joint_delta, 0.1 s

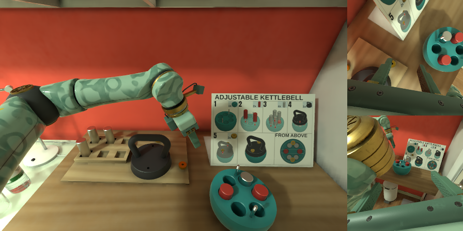R joints -42 -2 112 138 -63 121 -114, 107 -347 282, 80 57 -19, 59 -72 35, 110. L joints 108 41 -86 105 -115 86 -10, 555 116 195, 27 -32 -91, -76 -65 0, 56. Torso joints 244. Base. Head 22 31. Camera 190 34 501, 79 32 -52, 37 -93 0

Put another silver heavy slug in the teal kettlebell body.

L505555496524472514558500 B500500500
